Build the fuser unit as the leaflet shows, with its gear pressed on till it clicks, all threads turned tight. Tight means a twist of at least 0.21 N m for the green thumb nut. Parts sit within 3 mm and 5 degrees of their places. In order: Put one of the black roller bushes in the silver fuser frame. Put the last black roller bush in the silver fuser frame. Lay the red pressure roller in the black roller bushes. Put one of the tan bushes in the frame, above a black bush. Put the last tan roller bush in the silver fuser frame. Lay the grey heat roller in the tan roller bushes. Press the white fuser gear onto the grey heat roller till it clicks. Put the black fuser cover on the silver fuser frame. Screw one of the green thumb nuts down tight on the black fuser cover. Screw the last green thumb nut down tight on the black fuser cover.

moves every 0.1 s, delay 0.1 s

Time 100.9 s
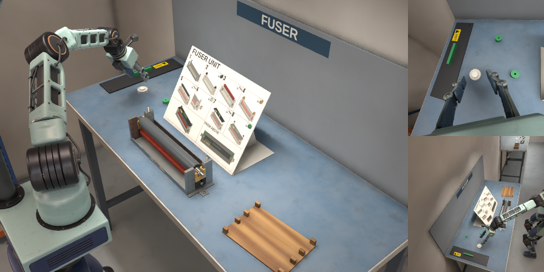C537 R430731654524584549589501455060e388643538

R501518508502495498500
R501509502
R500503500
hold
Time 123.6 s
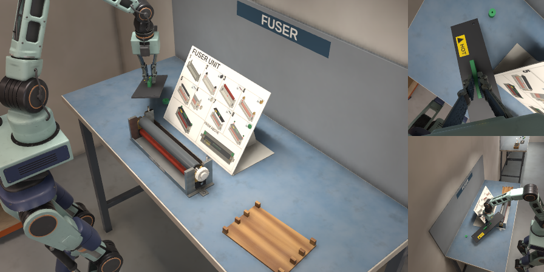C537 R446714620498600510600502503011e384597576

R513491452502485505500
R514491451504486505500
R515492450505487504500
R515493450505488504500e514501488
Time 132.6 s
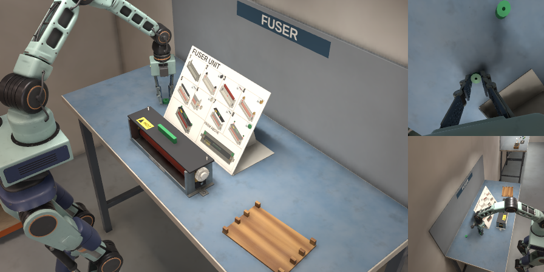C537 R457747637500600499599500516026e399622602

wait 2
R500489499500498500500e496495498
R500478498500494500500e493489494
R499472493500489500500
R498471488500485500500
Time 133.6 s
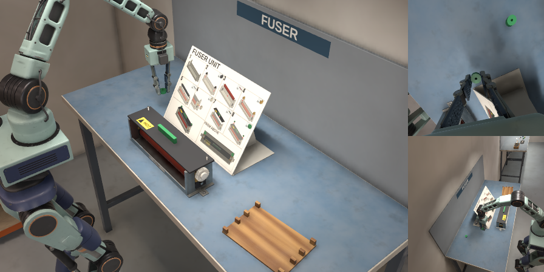C537 R455730629500600500589500546026e395610591

R496482477499483500500
R496483477500483500500
R495483477500483500500
R495484476500483500500
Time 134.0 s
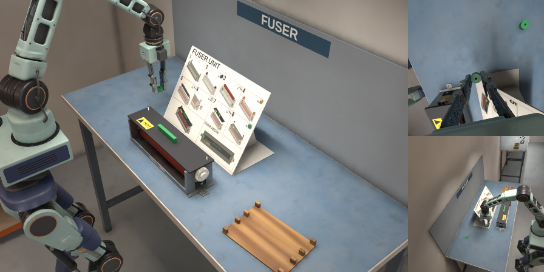C537 R453722619500600500573500568026e392602582

R495485476499483501500
R495486475499483501500
R495487473499483500500
R494487472500483500500
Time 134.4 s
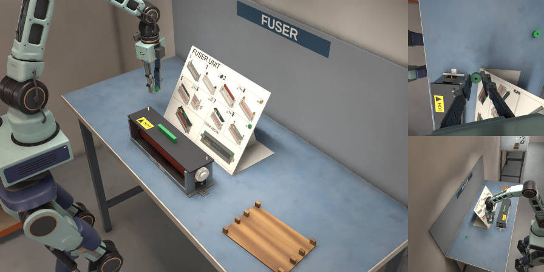C537 R451715608500600499553501585026e389596571

R493488468500482500500
R493491466499483500500
R494500468499485500500
R495509472499487501500
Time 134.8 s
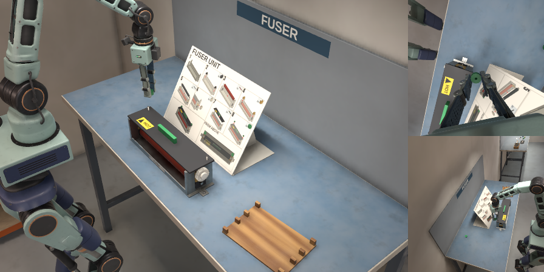C537 R447710594501600500529500596026e383591560

R497513482499490501500
R499511493500493500500
R499507499
R499502500500499500500
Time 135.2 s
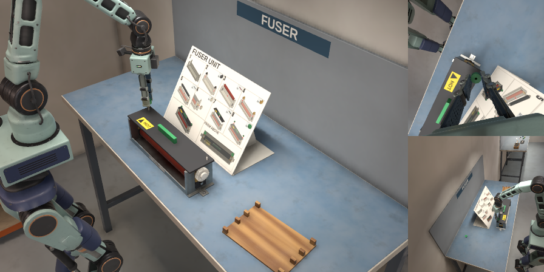C537 R446715588500600499515501599026e384591558

hold
hold
hold
R500502500
R500504500
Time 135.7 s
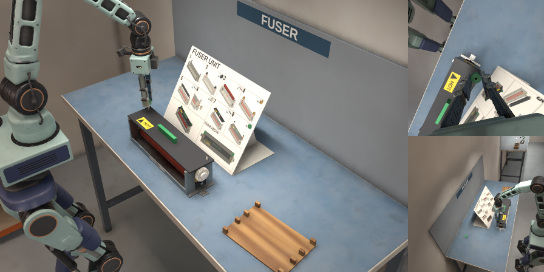C537 R446715588500600499515501599026e384591558

R500505500
R500505500
R500505500
R500505500
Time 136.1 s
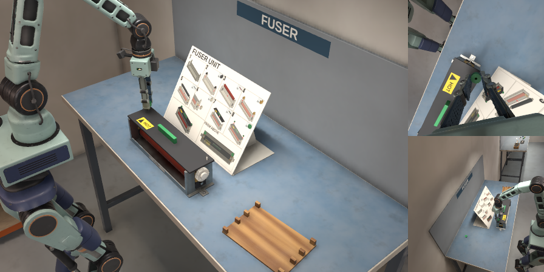C537 R446718588500600499515501599026e385591559

R500505500
R500505500
R500504500
R500503500
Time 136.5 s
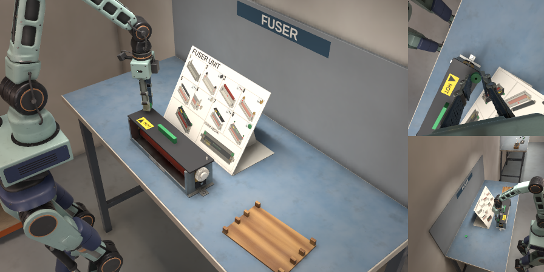C537 R446720588500600499515501599026e386592560

R500500500
hold
hold
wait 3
R500500500500522500505
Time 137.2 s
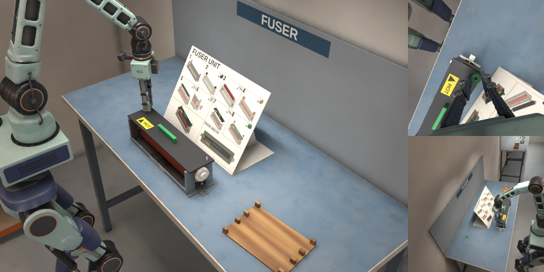C537 R446720588500600499515501599026e386592560

R500500500500544500500
R500500500500551500500
R500500499500552500500
R500500499500552500500
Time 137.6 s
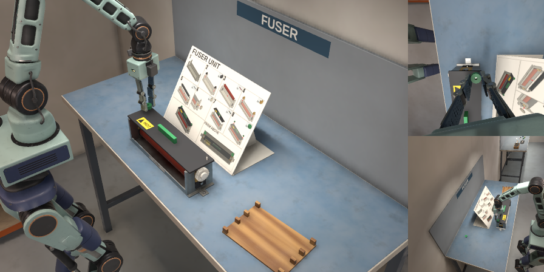C537 R446720588500600499570501572026e385592561

R500500499500552500500
R500500499500552500500e496502509
R500500499500552500500
R500500499500552500500
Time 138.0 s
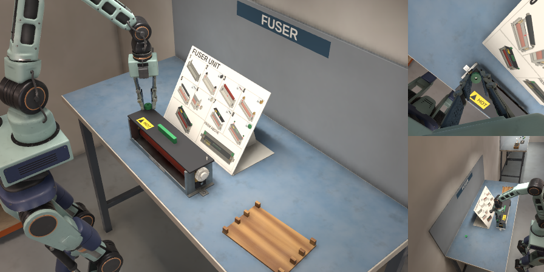C537 R446720588499600499600501501026e384593564

R500500499500552500500
R500500499500552500500
R500500499500552500500
R500500499500552500500e494503513
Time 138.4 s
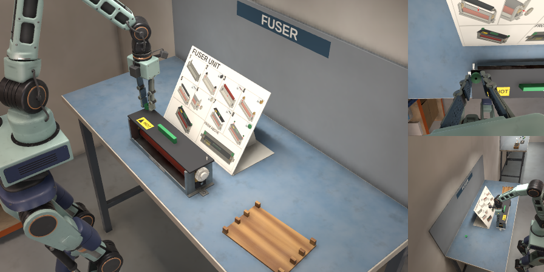C537 R446720588499600499570500429026e382593567

R500500499500551500500
R500500499499551500500
R500500499500552501500
R500500499500552500500
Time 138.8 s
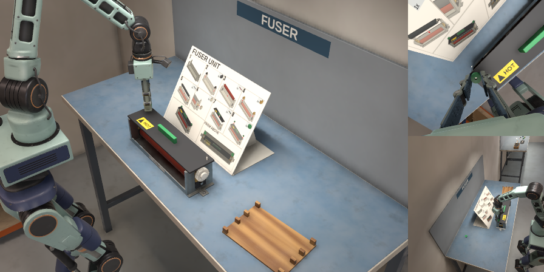C537 R446720588499600499499499400026e380594572

R500500499499552500500e492506517
R500500499499552500500
R500500499499552500500
R500500499499552500500
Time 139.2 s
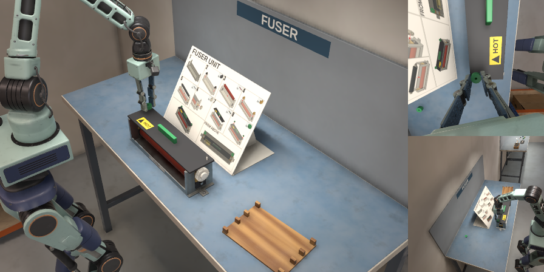C537 R446720588499600499428499431026e377597579

R500500499499552500500e490512524
R500500499499551500500
R500500499499553500500
R500499499499553501500
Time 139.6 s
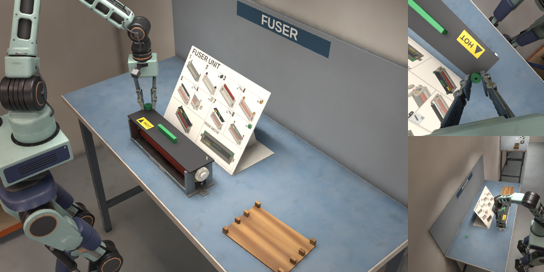C537 R446720588500600499400500503026e373601588

R500499499499552501500e491520528
R500499499499551500500
R500499499499552500500
R500499499499551500500
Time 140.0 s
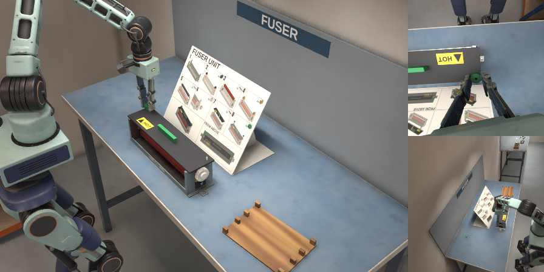C537 R446720587499600499432500574026e369609599

R500499499499549500510
R500499499499531500509
hold
R500501501500501500500
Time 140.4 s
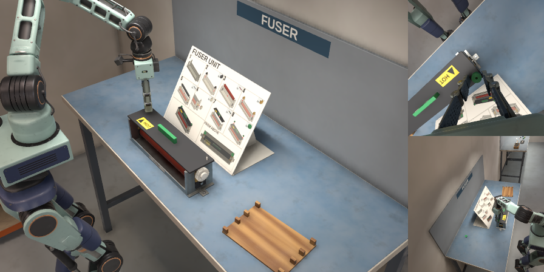C537 R446720587499600499483501599036e367616607

hold
hold
hold
R500500500500478500500
R500500500500456500500
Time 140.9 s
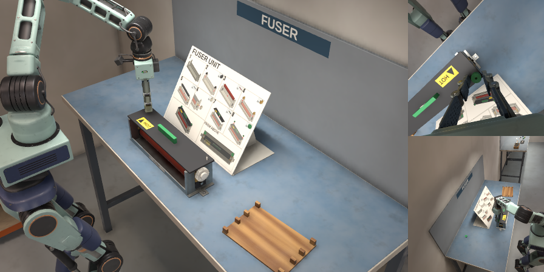C537 R446720587499600499483501599036e367616607

R500500499500448500500
R500500499500447500500e507481479
R500499500500448500500
R500499500500448500500
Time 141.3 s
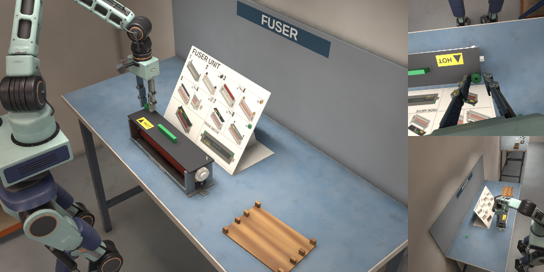C537 R446720587499600499422500562036e370608598

R501500500500448500500
R500500500500448500500
R500500500500448500500
R500500500500449500500
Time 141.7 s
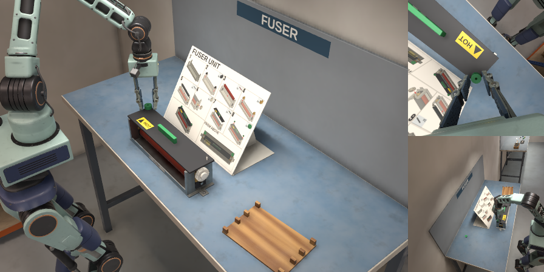C537 R446720587499600499401499487036e373601587

R500500500501449500500
R500499500500448501500
R500499500500447501500e507495485
R500500501500449500500
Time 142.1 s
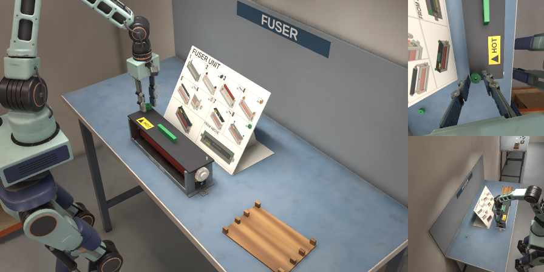C537 R446720587499600499440499420036e377596578

R500500500500449500500
R500500499501448500500
R500500500501449500500
R500500500500449500500
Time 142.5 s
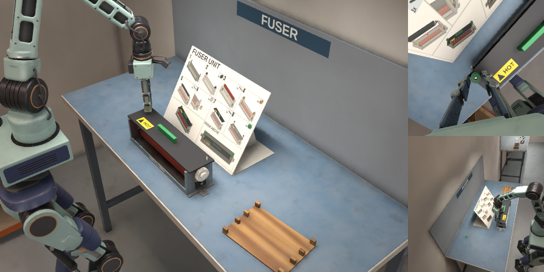C537 R446720587499600499515499401036e380594571

R500500500500449500500
R500500500500449500500e504498494
R500500500500448500500
R499500501500449500500
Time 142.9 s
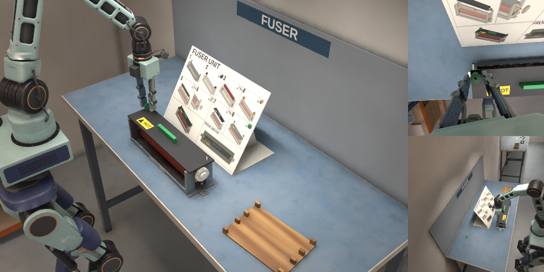C537 R446720587500600499581500441036e382593567

R500500500500448500500
R500500500500448500500
R500500500500449500500
R500500500500449500500
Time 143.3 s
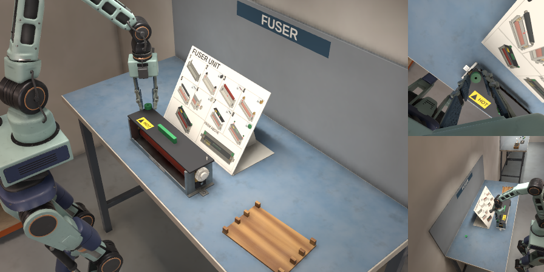C537 R446720588499600499599501517036e384592564

R500500500500448500500
R500500500500448500500
R500500500500448500500
R500500500500452500500e501500498
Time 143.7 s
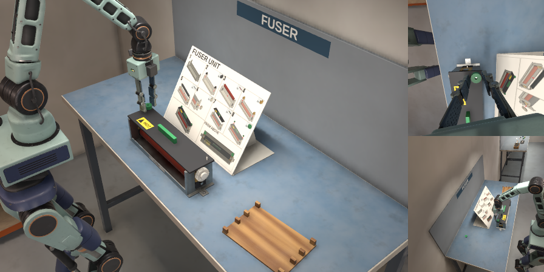C537 R446720588499600499558501582036e386592560

R500500500500470500500
R500500500500490500500
hold
hold
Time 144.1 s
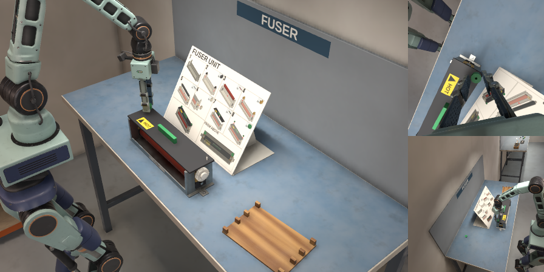C537 R446720588500600499515501599036e386592560

R500500500500507500485
R500500500500517500500
R500500500500533500500
R500500499500547500500
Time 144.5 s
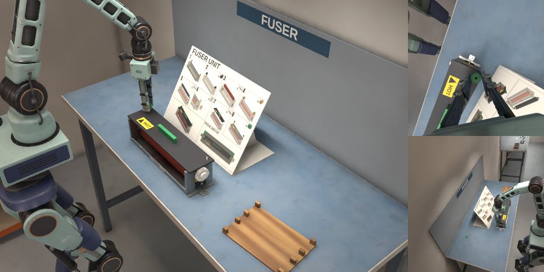C537 R446720588500600499526501596027e386592560

R500500499500553500500
R500500499500554500500
R500500499500554500500
R500500499500554500500e495502509
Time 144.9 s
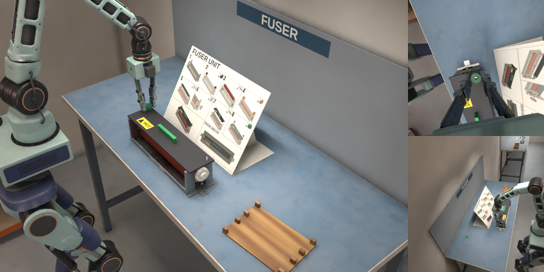C537 R446720588499600499586501551026e385592562

R500500499500554500500
R500500500499554500500
R500500499500554500500
R500500499500555500500
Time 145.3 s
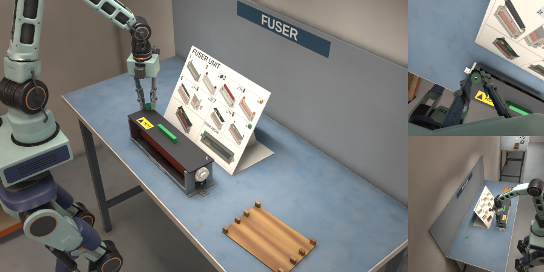C537 R446720588499600499596500471026e383593566

R500500499500555500500
R500500499500555500500e494503514
R500500499499554501500
R500500499499554501500
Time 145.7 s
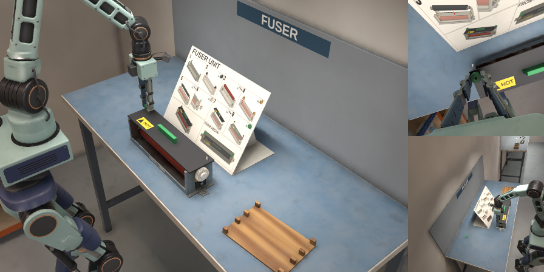C537 R446720588500600499543500410026e381594570

R500500499500554500500
R500500499499555500500
R500500499499555500500
R500500499499555500500e490508519
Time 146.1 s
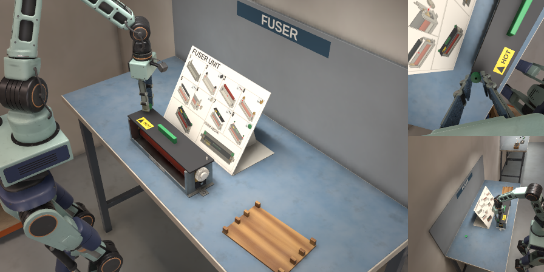C537 R446720588499600499462499408026e379595576

R500500499499554500500
R500500499499554500500
R500500499499554500500e490513526
R500500499499554500500
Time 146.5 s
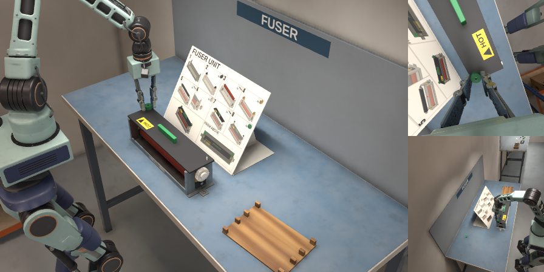C537 R446720588499600500406499466026e375599584

R500500499499554500500
R500500499499554500500
R500500499499554501500
R500500499499554501500
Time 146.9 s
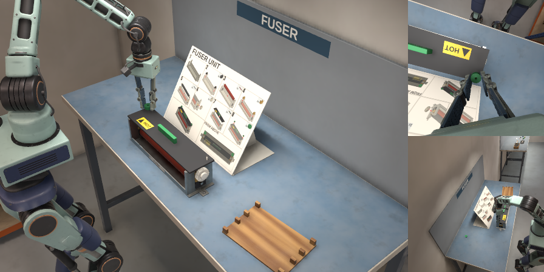C537 R446720588500600500412500547026e371605595

R500500499499555500500e492525528
R500500499499550500510
R500500499499532500509
hold
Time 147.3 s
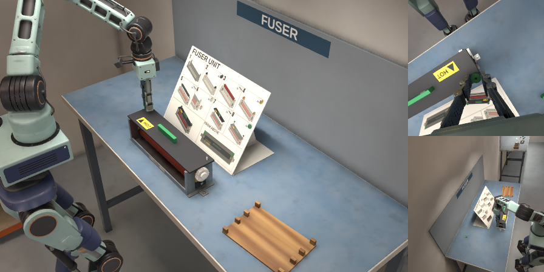C537 R446720587499600500474500596028e368615606

R500501500500501500500
hold
hold
hold
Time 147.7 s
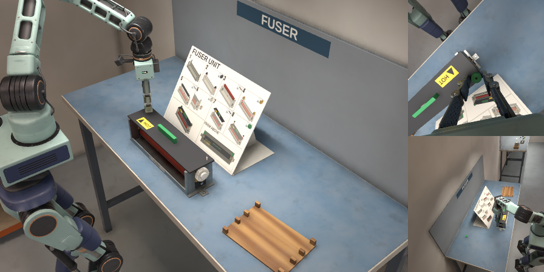C537 R446720587499600499483501599036e368616607

R499500500500478500500
R499500500500456500500
R500499499500449500500
R501499500500448500500
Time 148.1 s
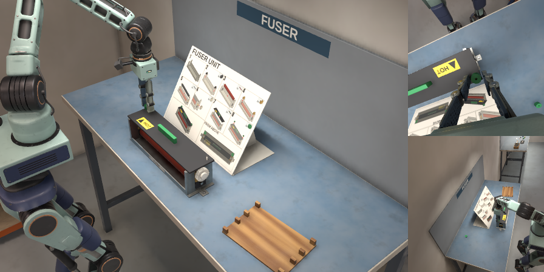C537 R446720587499600499444500583036e368612603

R501500500500448500500
R500500500500448500500e508484478
R500500500500448500500
R500500500500448500500
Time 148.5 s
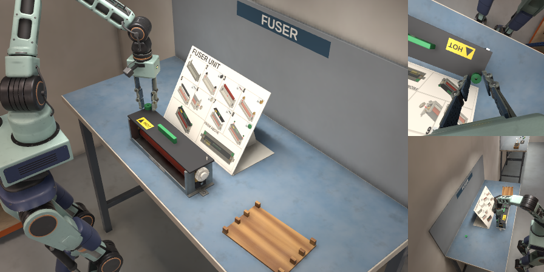C537 R446720587499600499401499517036e372604592

R500499500500448500500
R500499500501449500500
R500500500501448500500
R500500500500448500500e507494485
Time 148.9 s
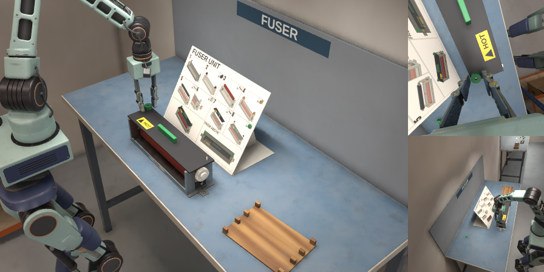C537 R446720587499600499419499441036e376598582

R500500500500449500500
R500500501500448500500
R500500500500448500500
R500500500500448500500
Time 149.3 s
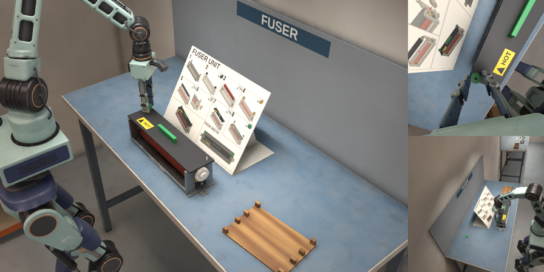C537 R446720587500600499485499401036e379595575

R500500500500449500500
R500500500500449501500
R499500500500449501500
R500500500500448500500
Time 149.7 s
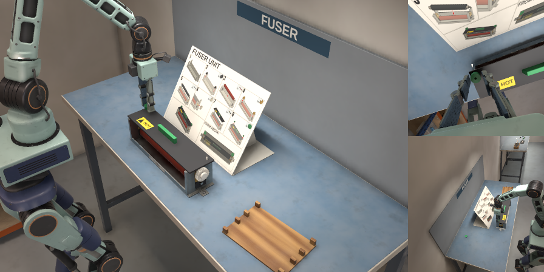C537 R446720587499600499559500420036e382594569

R500499500500448500500e502499493
R500500500500448500500
R500500500500448500500
R500500500500448500500
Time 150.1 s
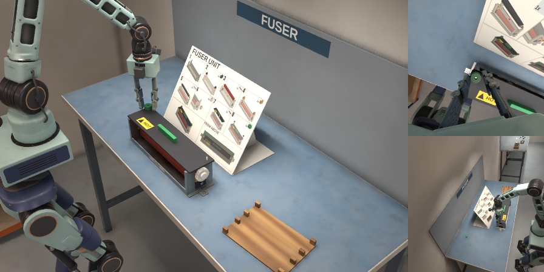C537 R446720588499600499599500487036e383593565

R500500500501448500500
R500500500500448500500
R500500500500449500500
R500500500500448500500
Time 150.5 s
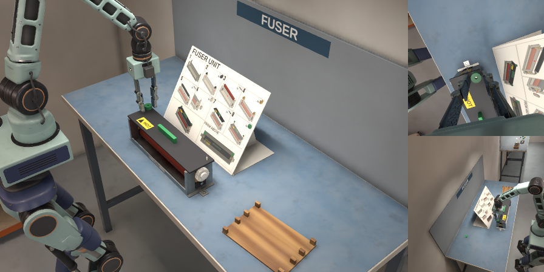C537 R446720588500600499579501561036e385592562

R500500500500448500500
R500500500500452500500
R500500500500471500500e501500501
hold
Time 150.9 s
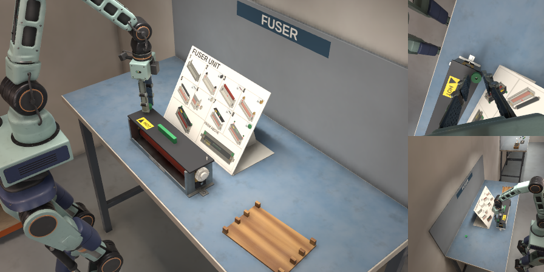C537 R446720588500600499518501598036e386592559

R500500501500499500500
R500500500
R500500500500501500485
R500500500500507500500
R500500500500516500500
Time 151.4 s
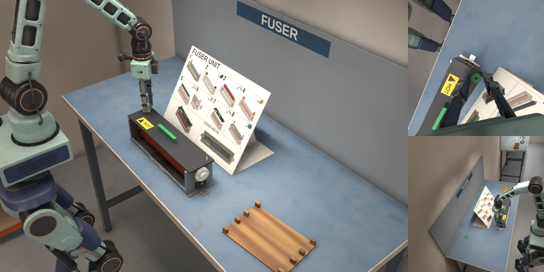C537 R446720588500600499515501599034e386592560

R500500499500532500500
R500500499500546500500
R500500499500553500500
R500500499500555500500
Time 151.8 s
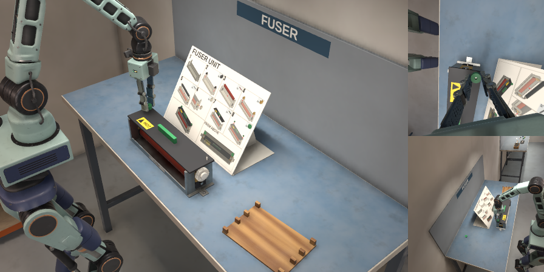C537 R446720588500600499557501582026e386592561

R500500499500555500500
R500500499500554500500
R500500499500555500500e495502510
R500500499500554500500
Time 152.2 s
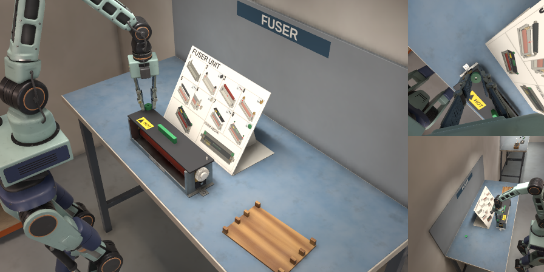C537 R446720588499600499599501512026e384592563

R500500499500555500500
R500500499499555500500
R500500499499554500500
R500500499500555500500
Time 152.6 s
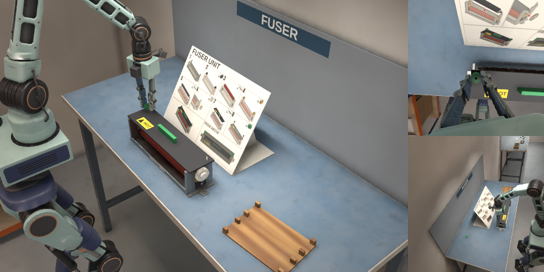C537 R446720588499600499576500435026e382593567

R500500499500555500500e494504514
R500500499500555500500
R500500499500555500500
R500500499499554500500
